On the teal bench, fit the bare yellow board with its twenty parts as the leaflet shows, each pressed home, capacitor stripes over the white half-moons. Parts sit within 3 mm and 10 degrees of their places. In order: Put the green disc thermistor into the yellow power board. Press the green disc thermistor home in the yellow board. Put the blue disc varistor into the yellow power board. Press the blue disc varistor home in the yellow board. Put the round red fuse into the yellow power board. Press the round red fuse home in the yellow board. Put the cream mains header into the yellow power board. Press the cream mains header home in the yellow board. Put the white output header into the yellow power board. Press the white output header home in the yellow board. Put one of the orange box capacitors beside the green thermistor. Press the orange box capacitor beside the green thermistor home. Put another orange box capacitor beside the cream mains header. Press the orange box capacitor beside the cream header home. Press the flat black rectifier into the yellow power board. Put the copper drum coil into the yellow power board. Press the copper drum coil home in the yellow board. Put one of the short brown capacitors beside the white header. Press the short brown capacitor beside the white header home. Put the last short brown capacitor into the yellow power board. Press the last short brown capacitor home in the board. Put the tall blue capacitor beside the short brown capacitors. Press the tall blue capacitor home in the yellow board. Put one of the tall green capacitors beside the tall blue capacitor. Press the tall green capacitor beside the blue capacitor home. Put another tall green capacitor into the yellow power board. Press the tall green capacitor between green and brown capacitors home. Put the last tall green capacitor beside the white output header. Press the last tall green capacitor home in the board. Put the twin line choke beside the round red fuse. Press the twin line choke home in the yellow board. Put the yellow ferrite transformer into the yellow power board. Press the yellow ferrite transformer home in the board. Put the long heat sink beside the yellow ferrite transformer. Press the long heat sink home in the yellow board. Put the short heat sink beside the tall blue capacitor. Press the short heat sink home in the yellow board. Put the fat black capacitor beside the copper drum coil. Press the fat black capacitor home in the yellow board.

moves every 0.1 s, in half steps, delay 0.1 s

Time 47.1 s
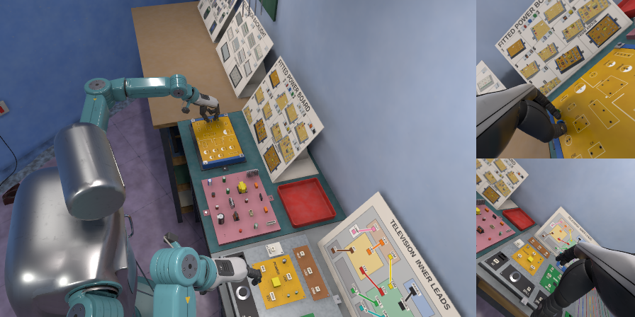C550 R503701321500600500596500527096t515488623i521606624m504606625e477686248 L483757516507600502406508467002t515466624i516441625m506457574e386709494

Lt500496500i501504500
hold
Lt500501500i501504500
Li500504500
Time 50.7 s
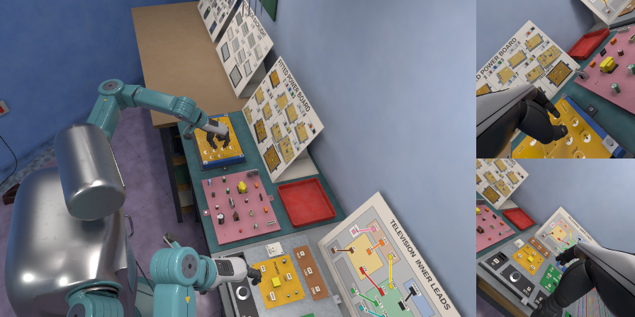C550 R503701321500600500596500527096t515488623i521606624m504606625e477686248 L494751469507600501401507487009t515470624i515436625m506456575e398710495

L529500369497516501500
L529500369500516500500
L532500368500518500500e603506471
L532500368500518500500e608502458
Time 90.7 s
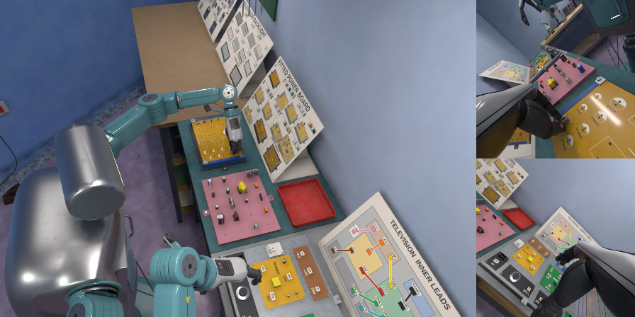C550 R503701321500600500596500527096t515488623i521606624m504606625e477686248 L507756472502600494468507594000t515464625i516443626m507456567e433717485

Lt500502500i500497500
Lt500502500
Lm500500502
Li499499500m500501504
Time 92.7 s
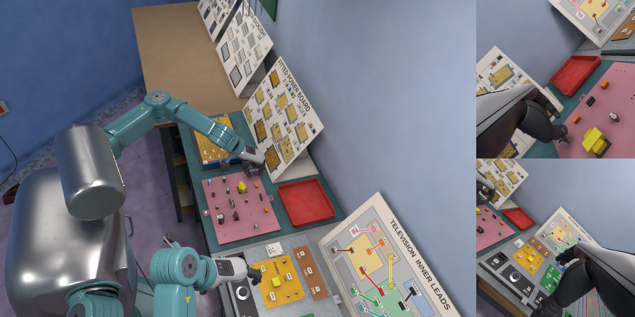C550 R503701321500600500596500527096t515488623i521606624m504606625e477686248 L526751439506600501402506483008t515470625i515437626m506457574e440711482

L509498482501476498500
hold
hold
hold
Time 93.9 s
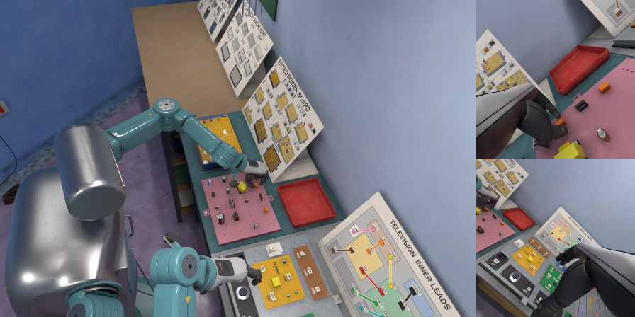C550 R503701321500600500596500527096t515488623i521606624m504606625e477686248 L528761435506600502406507468008t515470625i515437626m506457574e448715476

hold
Lt500496500i500503500
Lt500494500i500505500
Li500506500
Lt500494500i501506500
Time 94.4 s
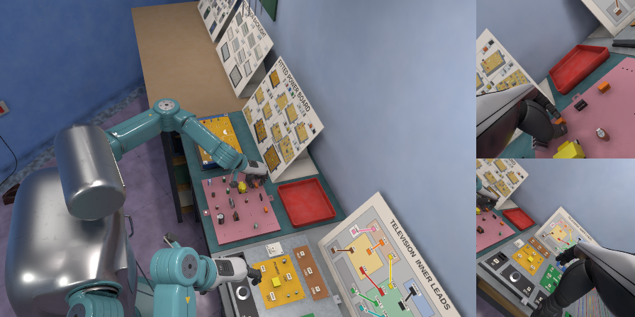C550 R503701321500600500596500527096t515488623i521606624m504606625e477686248 L528761435506600502406507468004t515467625i515439626m506457574e448715476

Lt500495500i501506500
Lt500497499i500503499
Lt501493497i501507497m500500499
Lt502489495i502511495m500500497
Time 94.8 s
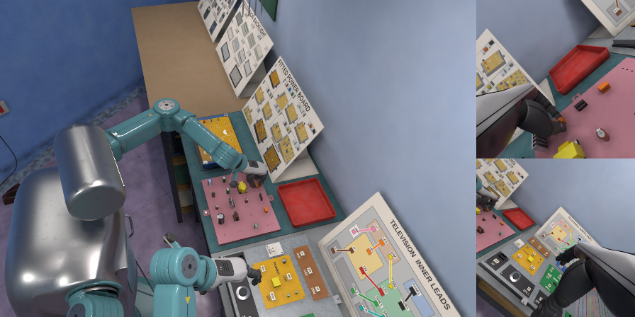C550 R503701321500600500596500527096t515488623i521606624m504606625e477686248 L528761435506600502406507468000t515464625i516443626m506457574e448715476

L500498500t501488495i502512495
L500490500t501488496m500500497
L500480500i502511496m500500497
L500466500m500500497
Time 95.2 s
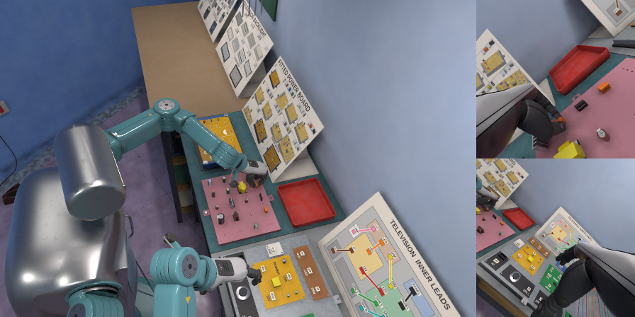C550 R503701321500600500596500527096t515488623i521606624m504606625e477686248 L528760435506600502406507468000t515463624i516445625m506456571e448715476

L499458502m500500497e499474502
L500470500
Lm500500497
L500500500499500502500
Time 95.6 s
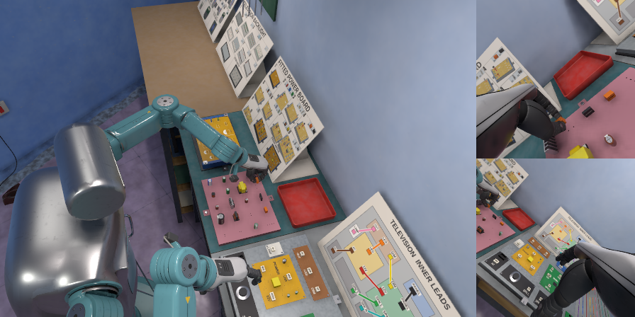C550 R503701321500600500596500527096t515488623i521606624m504606625e477685248 L528753435507600502406507468000t515463624i516444625m506456568e448711476

hold
L500500500t502488496m500500497
L497494507
L489482521
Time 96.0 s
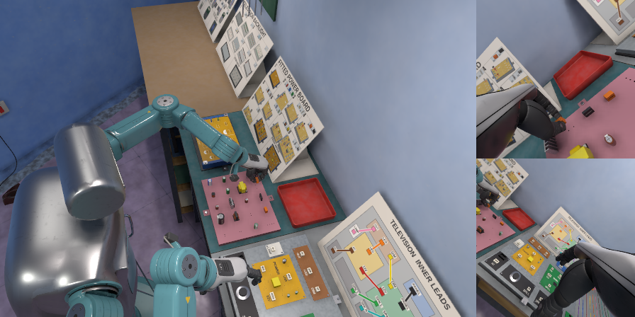C550 R503701321500600500596500527096t515488623i521606624m504606625e477686248 L528753435506600502406506468000t515463624i516444625m506456565e448711476

L476476549m500499499
L459480578
L450490603
L443498613e402496555
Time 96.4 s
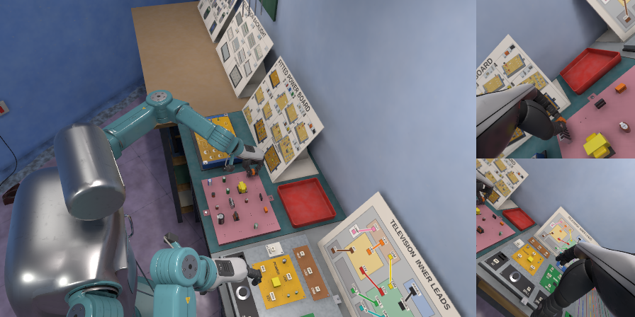C550 R503701321500600500596500527096t515488623i521606624m504606625e477686248 L523749445506600502406506468000t515463624i516444625m506455563e440710482

L442500615500498500500e399494547
L442498617e401496537
L442500617e404498528
L441500618
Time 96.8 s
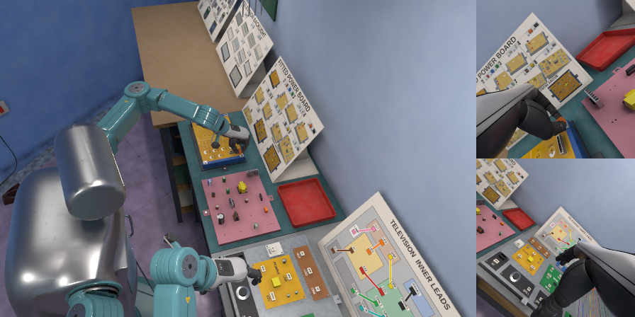C550 R503701321500600500596500527096t515488623i521606624m504606625e477686248 L511749469506600502406507467000t515463624i516444625m506455563e419709492

L443500619500498500500
L442500617
L445504607
L453508595
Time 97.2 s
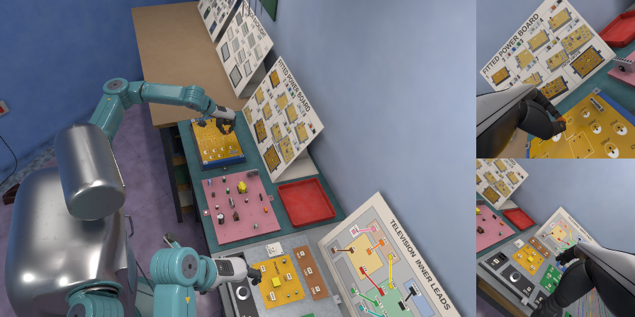C550 R503701321500600500596500527096t515488623i521606624m504606625e477686248 L499749493506600502406507466000t515463624i516444625m506455563e401709495

L467516571500498500500
L481526542
L491530518
L495524507
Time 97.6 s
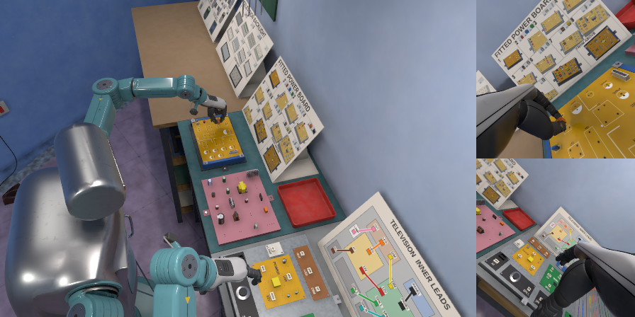C550 R503701321500600500596500527096t515488623i521606624m504606625e477686248 L491752509506600502406507466000t515463624i516444625m506455563e393709495

L499516502
L500512500
L501508498
hold
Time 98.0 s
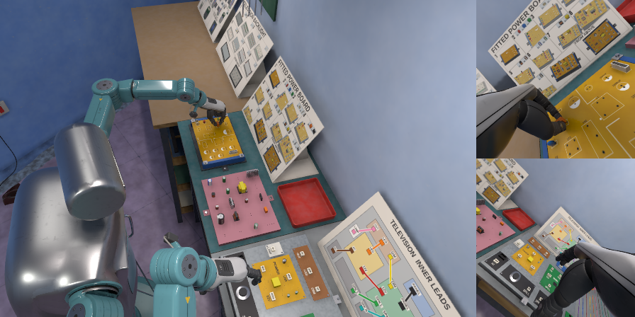C550 R503701321500600500596500527096t515488623i521606624m504606625e477686248 L490756510506600502406506466000t515463624i516444625m506455563e392710495

hold
Lt501491497i501508497
L500502500t500497499i500503499
Lt500501500i500499500
Lt500501500i500499500
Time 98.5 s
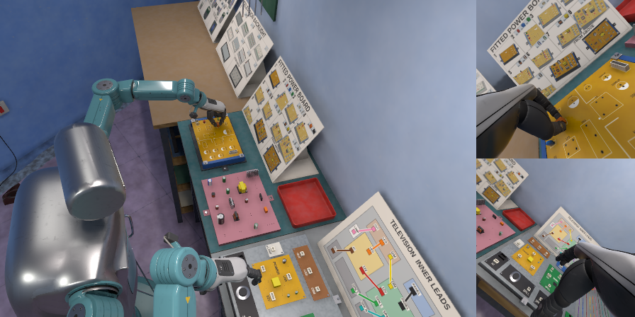C550 R503701321500600500596500527096t515488623i521606624m504606625e477686248 L490757509506600502406507466000t515463624i516444625m506455563e392710495

Lt500502500i500498500
Lt500502500i500498500
Lt500502500i500498500
Li500498500m500500501
L502498501500502500500i499498500m500502504
L502484501499508502500m500501507
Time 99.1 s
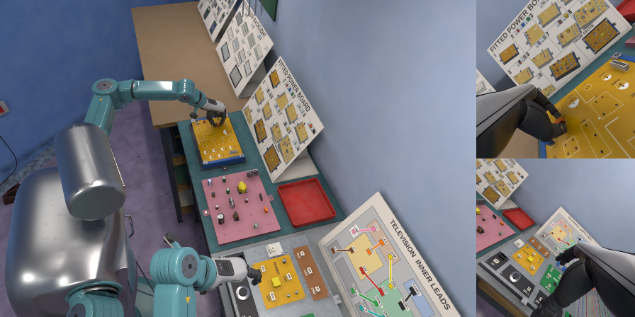C550 R503701321500600500596500527096t515488623i521606624m504606625e477686248 L490757509506600502406506466004t515467624i516441625m506455563e392710495

L502470501500514504500t500501500m500500505
L501476498501512503500i500499500m500500503
L501490498m500500502
Lm500500502
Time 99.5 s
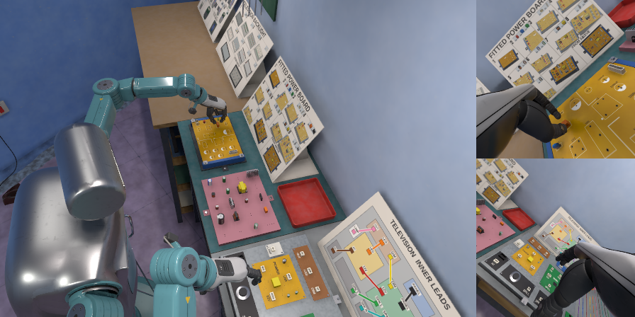C550 R503701321500600500596500527096t515488623i521606624m504606625e477686248 L491753509505600502404505472005t515467624i515439625m506456569e393709495

Lt500498500i500503500m500500505
Lt500495500i500505500
hold
Lt500496500i500505500
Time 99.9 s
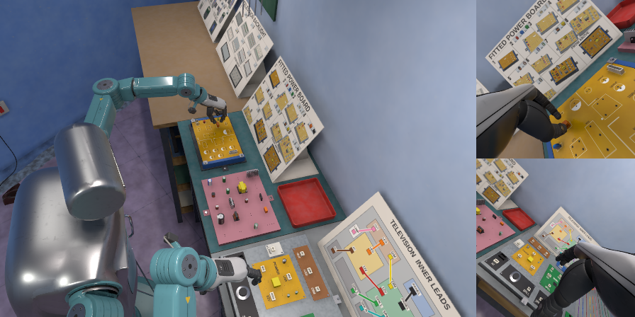C550 R503701321500600500596500527096t515488623i521606624m504606625e477686248 L491753509505600502404505473002t515466624i516441626m507457574e393709495

Lt500496500i500505500
Lt500496500i501505500
Lt500496500i501505499
L500506500t500496500
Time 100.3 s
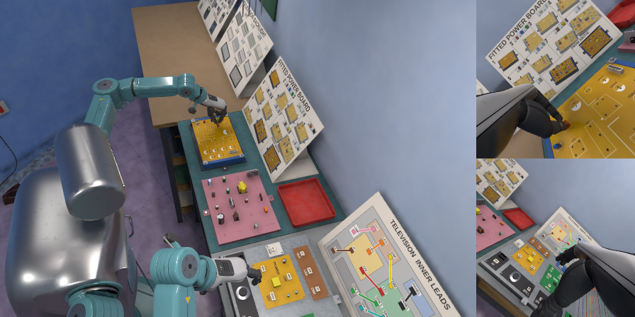C550 R503701321500600500596500527096t515488623i521606624m504606625e477686248 L491753509505600502404505473000t515461624i516446626m507457575e393709495

L499514502t501496499i501505499m500500499
L499516502i501505499m500500497
L500518500t501495498i501507498
L500522500499500502500t501491497i502511496m500500497
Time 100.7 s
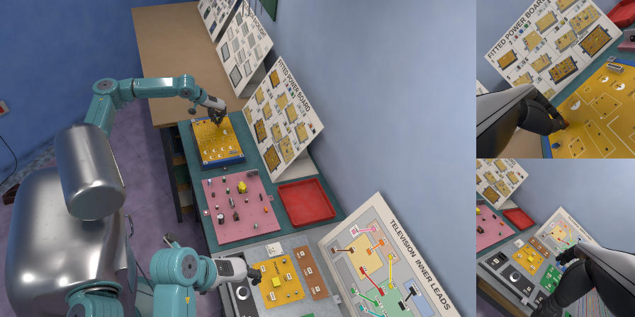C550 R503701321500600500596500527096t515488623i521606624m504606625e477686248 L491754509505600502404505473000t515459624i517448626m507457573e393710495

L499526502t501489496i502512495m500500497
Lm500500497
Li501511496m500500497
Lm500500497
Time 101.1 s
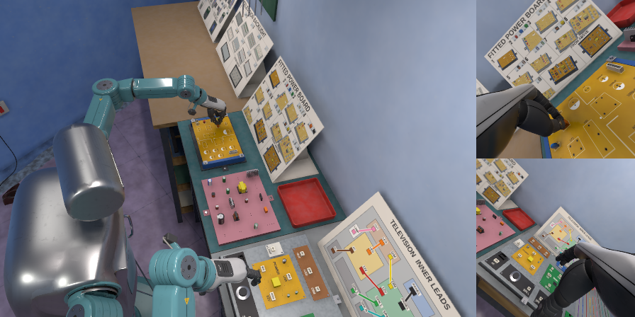C550 R503701320500600500596500527096t515488623i521606624m504606625e477686248 L491754509505600502404506473000t515459624i518449625m507456569e393710495

Lm500500497
Lm500500497
L499518502m500500497
L499506502
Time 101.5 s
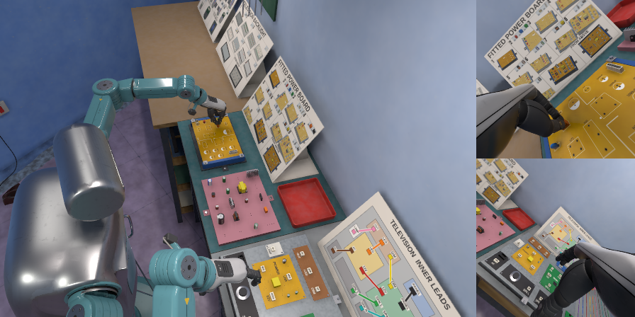C550 R503701320500600500596500527096t515488623i521606624m504606625e477686248 L491754509505600502404506473000t515459624i518450625m507456566e393710495

L503494497t501491497i501509497
L507480488t500499499i499499499m500500504
L514474465t501507500i498488501m500500506
L526480437t500510500i498487501m500500506
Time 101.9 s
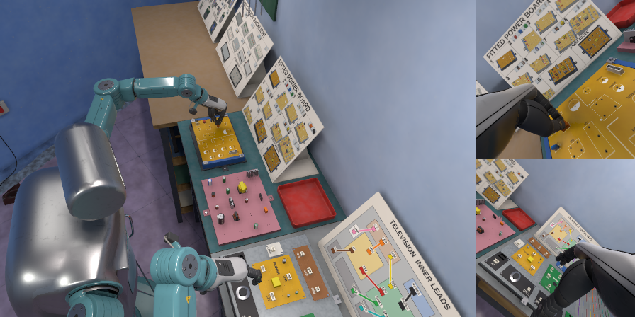C550 R503701321500600500596500527096t515488623i521606624m504606625e477686248 L491753508504600501404504473000t515460624i517450625m507457565e394710495

L538492412500498500500i498487500m500500506e537496500
L547498396i499494499m500500505e550494499
L550498387m500500502
L551500385500498500500m500500501
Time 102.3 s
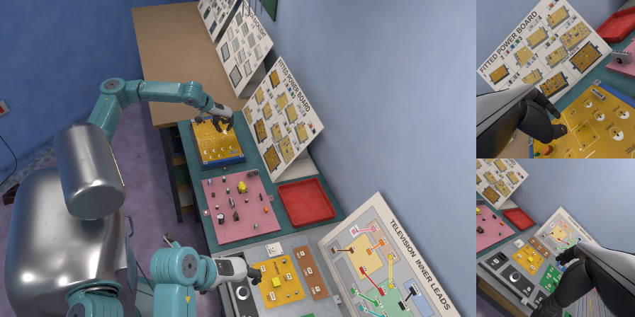C550 R503701321500600500596500527096t515488623i521606624m504606625e477685248 L499750492504600501404505472008t515469624i515437626m507457573e401709495

L551500385
L549500384
L552500383501498498500e591498472
L552502383
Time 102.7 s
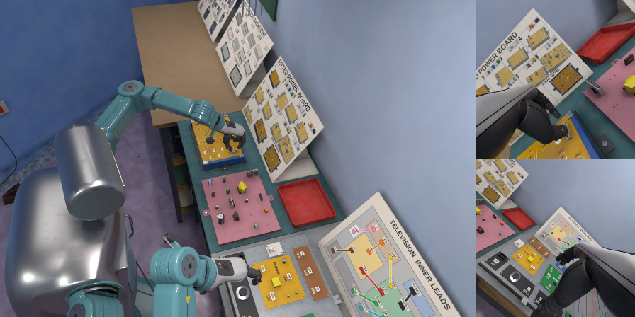C550 R503701321500600500596500527096t515488623i521606624m504606625e477686248 L510750467504600502404505471008t515470624i515437625m507457574e418710492

L551500385
L549502384498498499500
L549500384e593496436
L551500385e590494427
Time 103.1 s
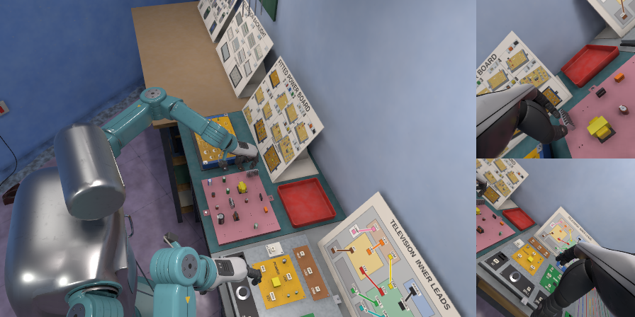C550 R503701321500600500596500527096t515488623i521606624m504606625e477686248 L521750443505600502405506469009t515470624i515437625m507457574e439710482

L550500389e584496420
L546500393501498498500e571498421
L539502410e558498426
L531504430
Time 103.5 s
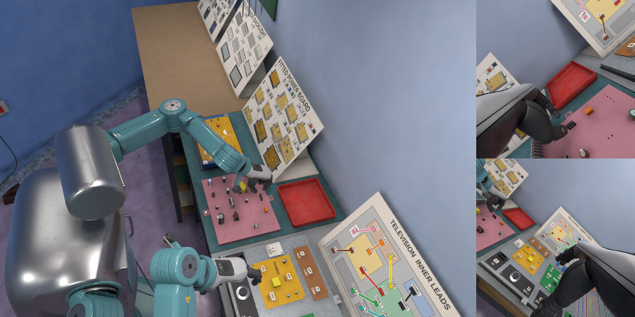C550 R503701321500600500596500527096t515488623i521606624m504606625e477686248 L531750419505600502405506468009t515470624i515437625m507457574e457709466

L519506458
L508502481
hold
hold
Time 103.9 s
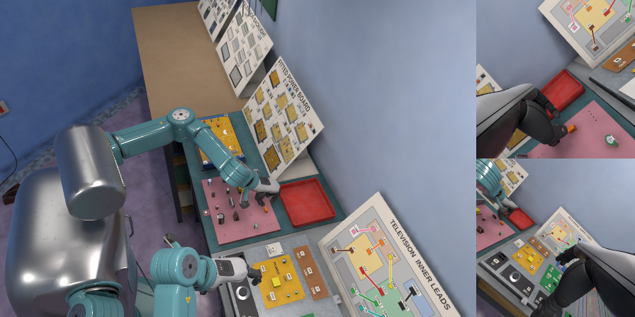C550 R503701321500600500596500527096t515488623i521606624m504606625e477686248 L536751409506600502406506468009t515470624i515437625m507457574e463709457

hold
L500520500
L501538503
L501544503
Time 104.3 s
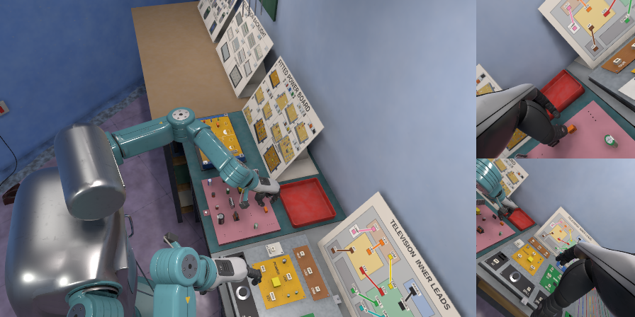C550 R503701321500600500596500527096t515488623i521606624m504606625e477686248 L536752409506600502405506468009t515470624i515437625m507457574e463710457

L500536500
L500528500
L500522500
L500512500
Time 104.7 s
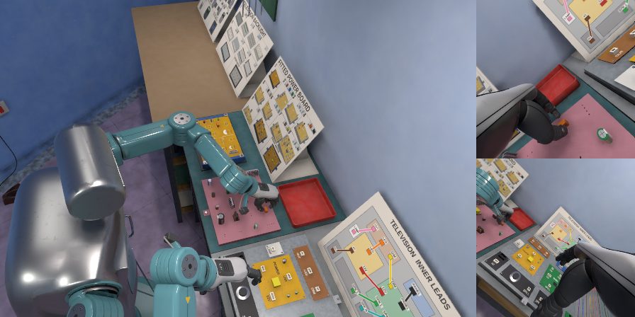C550 R503701321500600500596500527096t515488623i521606624m504606625e477686248 L536760409506600502405506468009t515470624i515437625m507457574e463714458

hold
hold
L500500500t500498500i500502500
Lt500495500i500504500
hold
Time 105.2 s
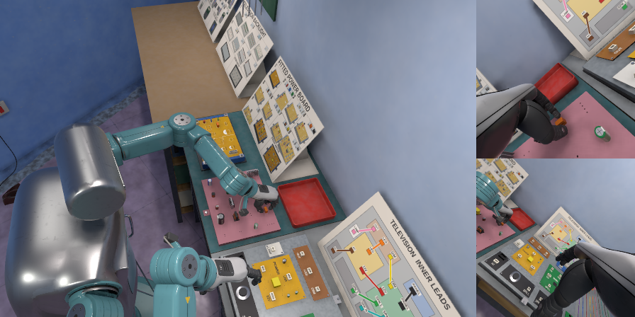C550 R503701321500600500596500527096t515488623i521606624m504606625e477686248 L536761409506600502405506468008t515470624i515437625m507457574e463715458

Lt500496500i500504500
Lt500496500i500504500
Lt500496500i500504500
Lt500496500i500505500
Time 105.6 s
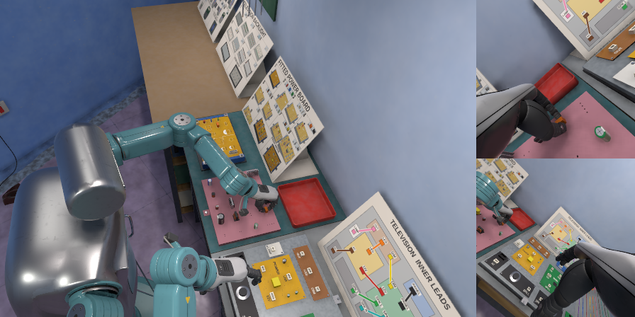C550 R503701321500600500596500527096t515488623i521606624m504606625e477686248 L536761409506600502405506468001t515465624i516442625m507457574e463715458

Lt501497499i501503499
Lt501493497i501507497m500500498
Lt501488495i502511495m500500497
L500500500m500500497
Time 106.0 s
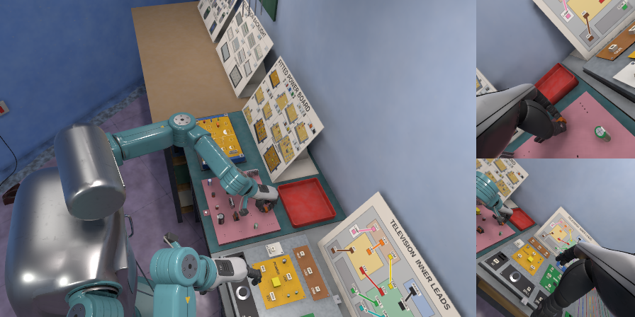C550 R503701321500600500596500527096t515488623i521606624m504606625e477686248 L536761409506600502405506468000t515464624i516443625m507457573e463715458

L500492500i502511496m500500497
L500480500m500500497
L500466500t501489497m500500497e503476499
L500458500
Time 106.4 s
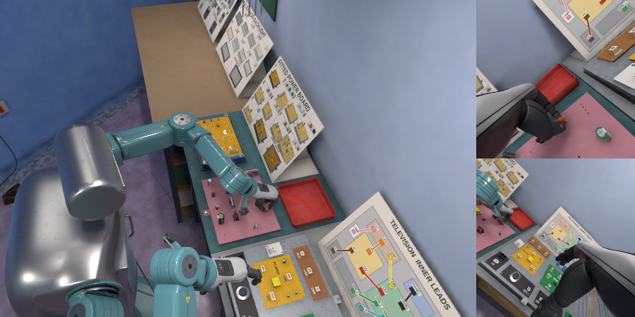C550 R503701321500600500596500527096t515488623i521606624m504606625e477686248 L536759409506600502405506468000t515463624i516444625m507456570e463714458

L500470500m500500497
L500488500
hold
Lm500500497
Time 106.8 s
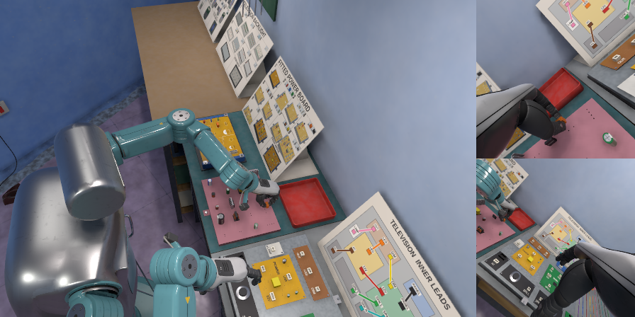C550 R503701321500600500596500527096t515488623i521606624m504606625e477686248 L536753409506600502405506468000t515463624i516444625m507456566e463710458

hold
L494494509
L485482522m500499499
L470476546
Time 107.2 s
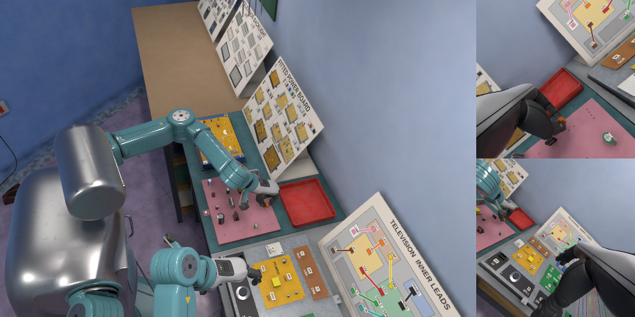C550 R503701321500600500596500527096t515488623i521606624m504606625e477686248 L535753410506600502405506468000t515463624i516444625m507456564e463710458

L450480575
L437490597e429494585
L428496607e412494589
L425498610499498502500e401498583
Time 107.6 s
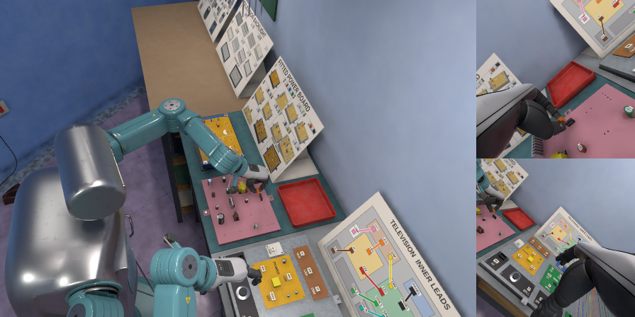C550 R503701321500600500596500527096t515488623i521606624m504606625e477686248 L524749427507600502405507468000t515463624i516444625m507455563e447709476

L425500610e391502577
L427502611e385500565
L426502612
L424500612
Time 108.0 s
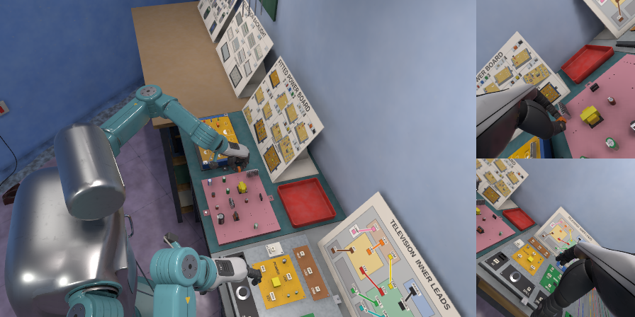C550 R503701321500600500596500527096t515488623i521606624m504606625e477686248 L510749447506600502406506467000t515463624i516444625m507455563e429709488

L425500610500498500500
L427500611
L427500611
L426500612
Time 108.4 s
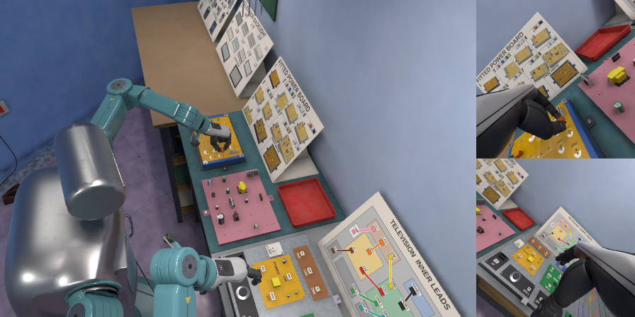C550 R503701321500600500596500527096t515488623i521606624m504606625e477686248 L494749470507600502406507467000t515463624i516444625m507455563e402709495

L425500610501498503500
L430502603
L438506594
L454516572
